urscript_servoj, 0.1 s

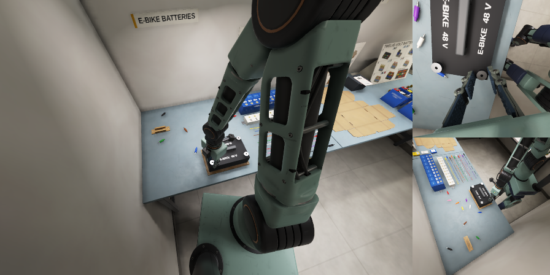R joints -15 25 15 143 -28 14 100, 284 142 103, 1 0 -100, -69 -72 -1, 33. Torso joints 448. Base. Camera -10 143 752, 56 6 -83, 10 -99 0
servoj([-0.2626, 0.4348, 0.2654, 2.4969, -0.4866, 0.2439, 1.7384])
rq_move(193)
set_torso([0.448])
set_base([0.000, 0.000, 0.0000])

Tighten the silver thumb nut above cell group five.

servoj([-0.1619, 0.4497, 0.3749, 2.4959, -0.6541, 0.2709, 1.3837])
